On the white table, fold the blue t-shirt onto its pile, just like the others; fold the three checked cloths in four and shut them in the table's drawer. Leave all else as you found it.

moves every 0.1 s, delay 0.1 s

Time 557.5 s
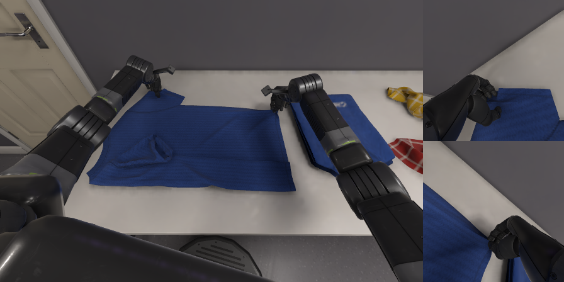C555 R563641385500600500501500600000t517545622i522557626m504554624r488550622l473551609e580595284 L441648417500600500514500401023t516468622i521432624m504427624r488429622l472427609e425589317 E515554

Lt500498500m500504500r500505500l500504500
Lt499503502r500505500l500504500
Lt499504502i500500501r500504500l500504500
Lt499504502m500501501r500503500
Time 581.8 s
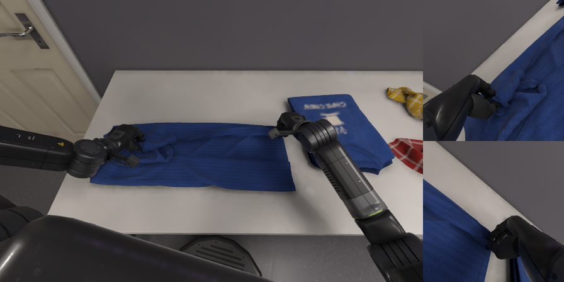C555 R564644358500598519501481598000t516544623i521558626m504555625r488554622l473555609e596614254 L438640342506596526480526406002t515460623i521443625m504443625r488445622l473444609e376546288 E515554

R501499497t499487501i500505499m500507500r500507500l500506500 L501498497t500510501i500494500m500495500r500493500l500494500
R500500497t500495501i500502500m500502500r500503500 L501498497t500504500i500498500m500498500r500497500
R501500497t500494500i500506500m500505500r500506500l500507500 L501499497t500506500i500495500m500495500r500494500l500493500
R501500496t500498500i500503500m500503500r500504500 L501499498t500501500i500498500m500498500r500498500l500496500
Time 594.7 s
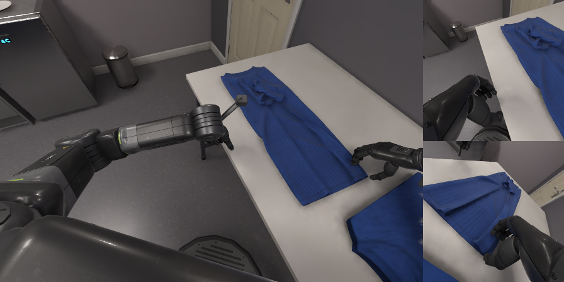C555 R621640319500600500446500584046t515517624i521577625m504578625r487578622l472580609e625593224 L516635340545589491539471413040t515481625i521426625m504426626r488425622l472423609e427600311 E515554

L556496469502517508500
L552494468503516508500
L548492468504515508500
L545490467505515508500
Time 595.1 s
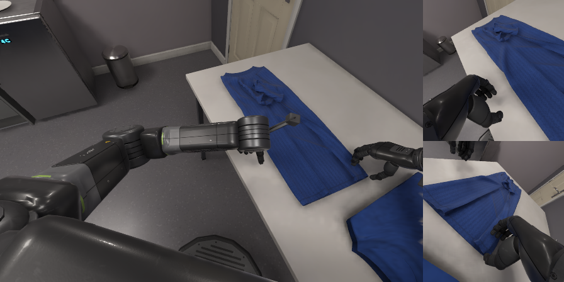C555 R621640319500600500446500584046t515517624i521577625m504578625r487578622l472580609e625593224 L539635328532593483521476405040t515481625i521426625m504426626r488425622l472423609e451600315 E515554

L540490468505515508500
L536489469506514507500e546486496
L531488470506512507500
L527488472506511506500
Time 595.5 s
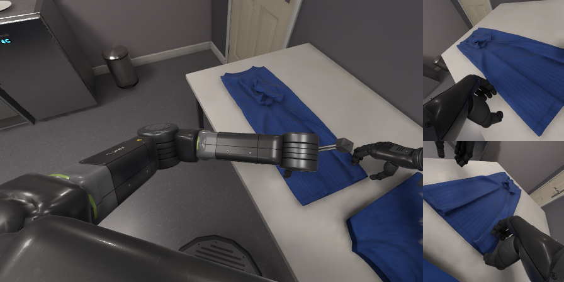C555 R621640319500600500446500584046t515517624i521577625m504578625r487578622l472580609e625593224 L555631315517597485503484401040t515481625i521426625m504426626r488425622l472423609e471596313 E515554

L524488474506510506500
L520489476506509505500
L517489478506508505500
L514491481505507504500
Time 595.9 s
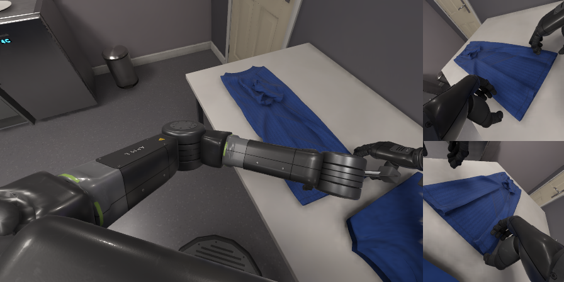C555 R621640319500600500446500584046t515517624i521577625m504578625r487578622l472580609e624593224 L565627305507599492489493401040t515481625i521426625m504426626r488425622l472423609e485590310 E515554

L511492484504506503500
L508493488504505502500
L506494491503503502500
L504496493502502501500
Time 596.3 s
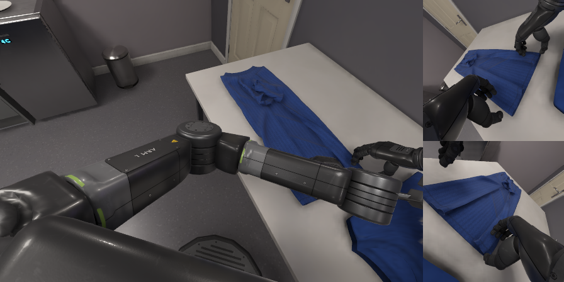C555 R621640319500600500446500584046t515517624i521577625m504578625r487578622l472580609e624593224 L570624298501600498481498402040t515481625i521426625m504426626r488425622l472423609e493587306 E515554

L501498496501501501500
hold
hold
hold
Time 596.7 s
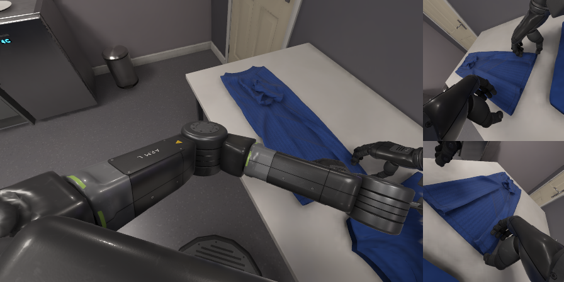C555 R621640319500600500446500584046t515517624i521577625m504578625r487578622l472580609e624593224 L572623297500600500479500402040t515481625i521426625m504426626r488425622l472423609e495586305 E515554

hold
hold
L497499500
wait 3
E497500
E480500
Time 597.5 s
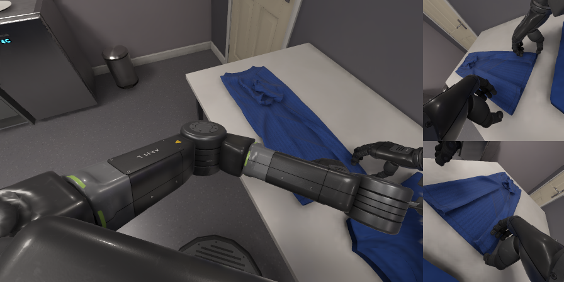C555 R621640319500600500446500584046t515517624i521577625m504578625r487578622l472580609e624593224 L571623297500600500479500402040t515481625i521426625m504426626r488425622l472423609e494586305 E515554

E450500
E414500
E386500
E371500
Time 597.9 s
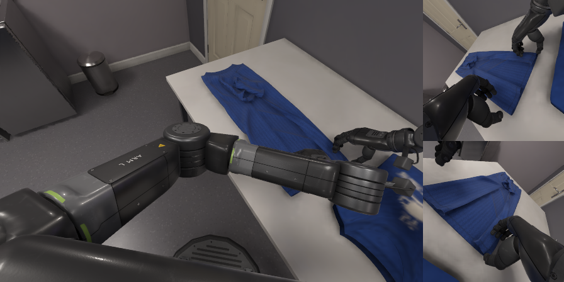C555 R606640337500600500433500574046t515517624i521577625m504578625r487578622l472580609e624593244 L560623307500600500495500400040t515481625i521426625m504426626r488425622l472423609e483586304 E506554

E374500
E394500
E429500
hold
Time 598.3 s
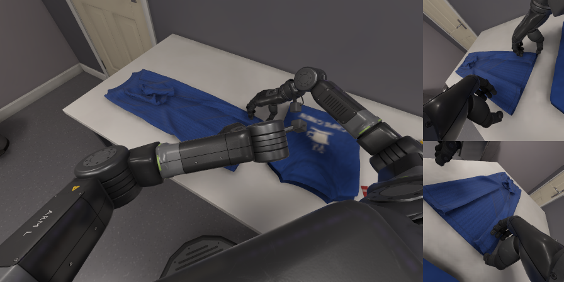C555 R539640375500600500405500531046t515517624i521577625m504578625r487578622l472580609e601593304 L514623327500600500545500411040t515481625i521426625m504426626r488425622l472423609e449586285 E476554

hold
hold
hold
hold
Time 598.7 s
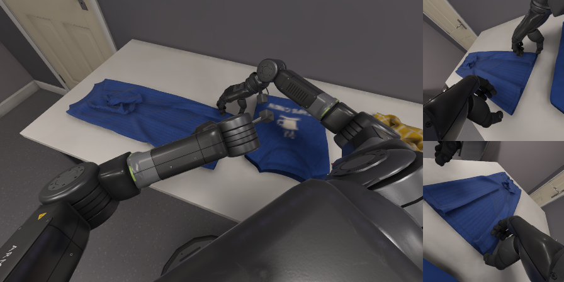C555 R520640379500600500402500519046t515517624i521577625m504578625r487578622l472580609e591593316 L501623328500600500556500417040t515481625i521426625m504426626r488425622l472423609e442586278 E469554

hold
R500501499500500501500 L499511500501500500500
R500504499501500503500 L499522501502499501500t500502500i500498500m500498500r500498500l500498500e501505497
R500505499501500504500 L498529501503499502500
R500505500501501504500 L498528502503499502500
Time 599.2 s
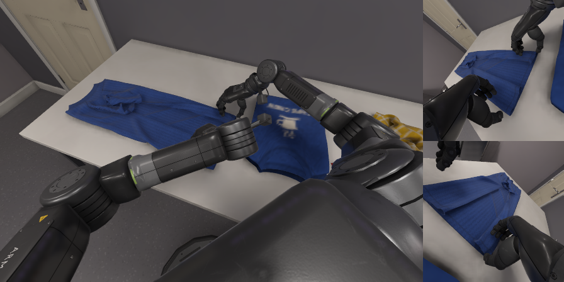C555 R520641379498600500402498519046t515517624i521577625m504578625r487578622l472580609e591593315 L501628328499600501557501418041t515481625i521425625m504425626r488425622l472423609e442588277 E469554

R500505500501500503500 L498528502503499501500t500501500i500499500m500499500r500498500l500499500
R501505499501500503500 L498526502503498501500t500501500i500499500m500499500l500499500e506515491
R501505499 L498523501t500501500e507518489
R500506499500500502500 L499518500
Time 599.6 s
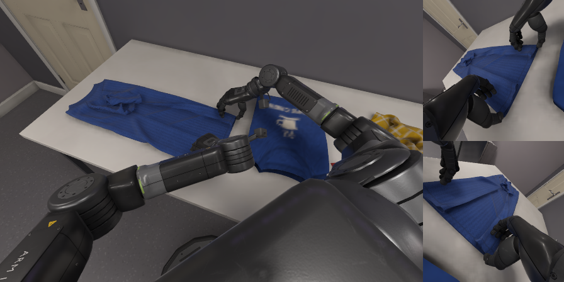C555 R520643379493600502402493519046t515517624i521577625m504578625r487578622l472580609e591595314 L500639330497600505558506419044t515483625i521423625m504423626r487423622l472421610e443593275 E469554

R499506499 L499514500
R499506499 L499510500501500500500
R499507500 L499508499
R500507499 L499507499
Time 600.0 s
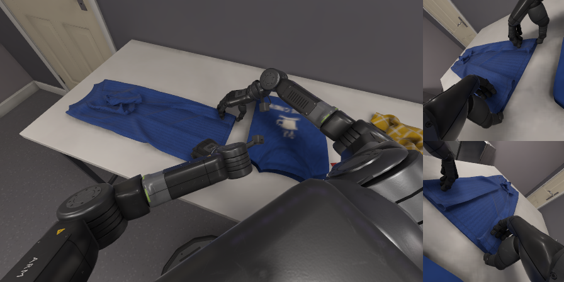C555 R520646379491600501402491519046t515517624i521577625m504578625r487578622l472580609e591596313 L500646330496600506558507419045t515483625i521423625m504423626r487422622l472421610e445597272 E469554

R500504499
hold
hold
hold
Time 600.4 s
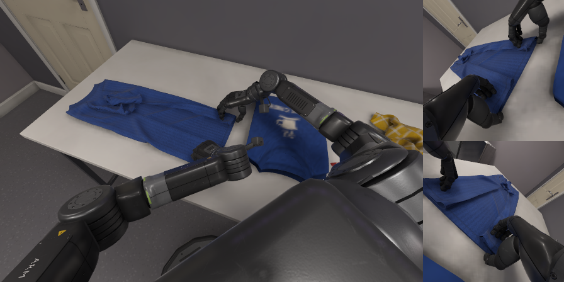C555 R520647380491600502402490519046t515517624i521577625m504578625r487578622l472580609e590597313 L500647330497600506558507419045t515483624i521423625m504423626r487422622l472421610e445598272 E469554

Rm500499500 Lt501501500
Ri500499500r500499500 Lt501500500i500501500m501501500r500501500l500499500
Rt501502500r500495500l500495500 Lt501497500i500502500r500506500l500505500
Rt501508499i500496499m500498499l500494500 Lt501491499i500504499m500503499l500506500
R499503499499500499500t501513498i500493499m500497499r500496500 L499502500499500500500t501485498i500507499m500504499r500505500
R499503499499500498500t501516497i500491499m500496499 Lt501483497i500509499m500505499r500503500l500503500
Rt501513498i500491499m500495500r500498500l500498500 Lt501487497i500508499m500505499r500503500l500503500
